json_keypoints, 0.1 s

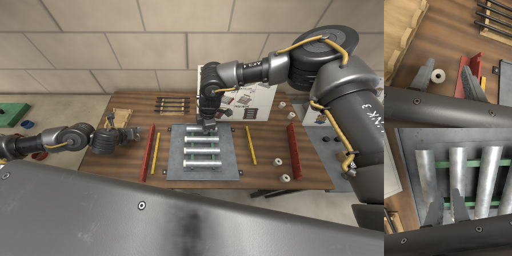R 469 14 113, 0 0 -100, -93 -36 0, 16. L 418 363 91, 68 8 -73, 21 -97 8, 48. Base. Head 10 57. Camera 119 13 663, 53 10 -84, 18 -98 0
{"right": {"points": [469.3, 13.7, 232.8, 485.8, 20.4, 112.7, 452.0, 7.3, 112.8]}, "left": {"points": [336.6, 352.8, 179.2, 424.9, 330.0, 94.2, 410.6, 395.9, 88.6]}, "base": [0.0, 0.0, 0.000], "head": [0.181, 0.999]}

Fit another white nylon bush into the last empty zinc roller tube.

{"right": {"points": [469.4, 13.6, 233.0, 485.9, 20.3, 113.0, 452.1, 7.2, 113.1]}, "left": {"points": [335.5, 355.3, 166.9, 424.8, 335.0, 82.4, 412.7, 401.4, 80.6]}}
